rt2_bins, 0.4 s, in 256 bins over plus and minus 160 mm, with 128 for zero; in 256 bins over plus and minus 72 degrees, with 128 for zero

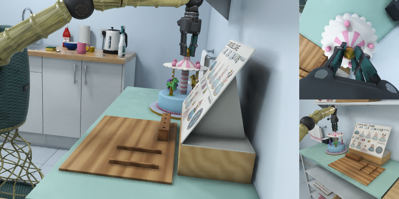R 953 -15 1117, 0 0 -100, 94 34 0, 25. Base. Camera 852 -1409 1244, -4 97 -25, 100 6 8

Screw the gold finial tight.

0 127 127 128 128 128 47 254 128 128 128
